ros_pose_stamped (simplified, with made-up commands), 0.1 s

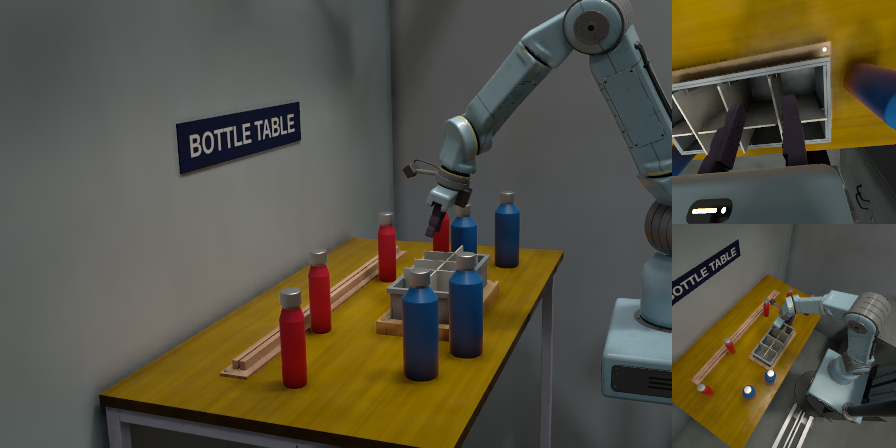R 524 2 152, 34 1 -94, 3 -100 0, 39. Base. Camera 89 1539 515, 38 -90 -22, -92 -38 -4
pose: {position: {x: 0.5239, y: 0.0025, z: 0.1518}, orientation: {x: -0.985, y: -0.015, z: -0.170, w: 0.001}}
gripper: {position: 0.0390}
base: {forward: 0.0000, left: 0.0000, turn_left: 0.000}

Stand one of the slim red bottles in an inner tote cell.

pose: {position: {x: 0.5584, y: -0.0247, z: 0.1787}, orientation: {x: -0.982, y: -0.053, z: -0.179, w: 0.008}}
gripper: {position: 0.0470}
base: {forward: 0.0000, left: 0.0002, turn_left: 0.000}
